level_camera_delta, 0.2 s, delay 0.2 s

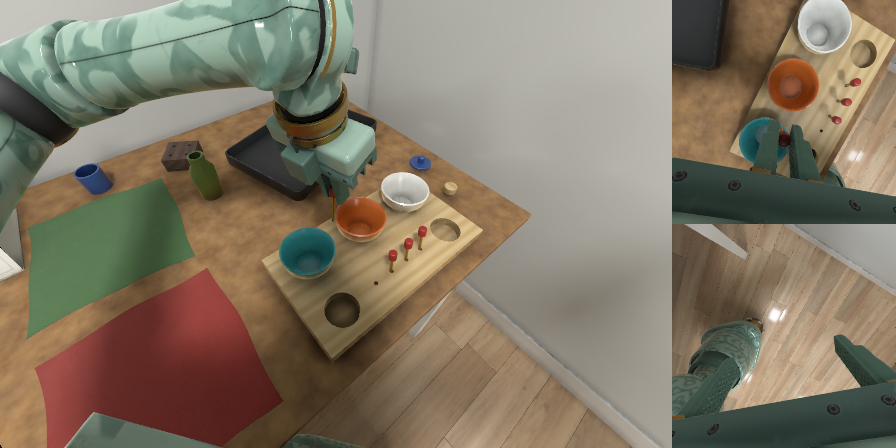R 505 176 17, 0 100 0, 98 0 -20, 110. L -1 269 273, 15 97 20, 79 0 -61, 13. Base. Head 11 52. Camera 443, 0 78 62, 100 0 0

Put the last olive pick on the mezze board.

R500500500500500500500 L557516445499518499497 B500500500
